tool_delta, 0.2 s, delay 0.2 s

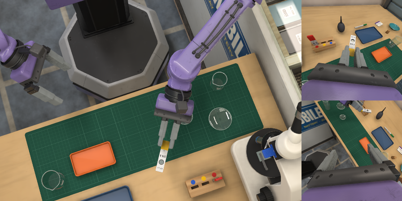R -235 979 284, 62 73 -28, -11 -27 -96, 94. L 35 1069 147, -20 52 -83, -97 -1 23, 19. Camera 1999, -1 97 24, 100 1 0

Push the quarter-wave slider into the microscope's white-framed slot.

R500500500 L517470482531500481481
